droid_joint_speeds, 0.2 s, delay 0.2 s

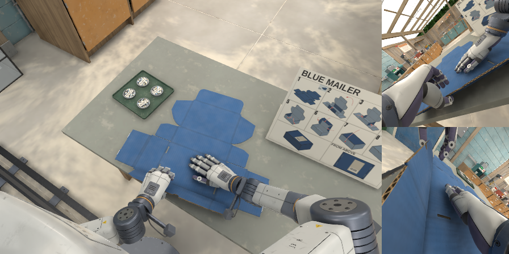R joints 64 38 -130 78 41 22 19, 448 -142 742, 10 25 -96, 29 92 27, 29, tips 55 104 74, 27 143 98, 5 154 101, -18 144 99, -40 123 85. L joints -16 6 -52 107 -62 -59 67, 355 -20 835, 40 0 -92, -92 -1 -40, 29, tips 15 -21 125, 21 -66 125, 4 -64 125, -13 -65 122, -28 -67 109. Torso joints 808. Base. Camera 137 -201 1656, 47 21 -86, 39 -92 -1

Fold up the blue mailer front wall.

[0.00, 0.00, 0.00, 0.00, 0.00, 0.00, 0.00, 0.85, 0.000, 0.000, 0.000, 0.000, 0.000, 0.000, -0.002, -0.005, 0.004, 0.001, 0.003, -0.005, 0.000, 0.000, 0.000, 0.43, -0.02, 0.02, -0.06, 0.93, -0.60, -0.37, 0.90, 0.000, 0.000, 0.000, 0.000, 0.012, 0.005, 0.000, 0.016, 0.000, 0.000, 0.015, 0.000, 0.000, 0.020, 0.000, -0.001, 0.000, 0.000, 0.00]
